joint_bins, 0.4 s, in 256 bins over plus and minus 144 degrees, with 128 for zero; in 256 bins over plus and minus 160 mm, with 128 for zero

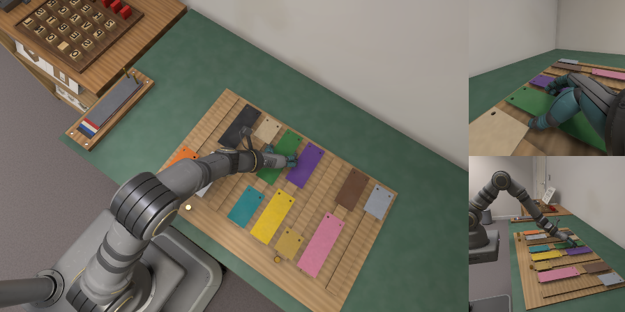R joints 4 37 0 108 60 -37 20, 610 -120 873, 72 4 -69, 15 -98 11, 64, tips 12 1 104, 18 78 106, 3 78 105. Torso joints 511. Base. Camera 246 -166 1702, 30 17 -94, 59 -81 4

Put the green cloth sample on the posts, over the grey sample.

128 128 128 128 128 128 128 119 128 136 128 128 119 128 128 121 128 128 128 128 128
